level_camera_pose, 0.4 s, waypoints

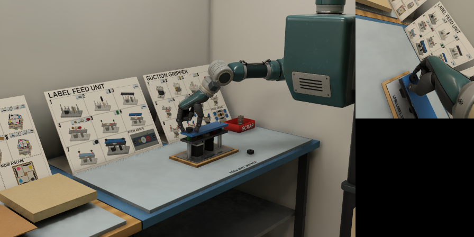R 40 463 1596, 1 100 1, -99 0 13, 19, tips 15 23 124, 15 71 125, 7 44 68, -10 41 60, -21 39 55. Base. Camera 597, 0 26 97, 100 0 0
R510616649501600501401500513019t500500500i500500500m500500500r500500500l500500500 B500500500

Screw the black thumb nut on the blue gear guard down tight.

R510615649499600501415499447019i500500501m499500505r500500504l500500504
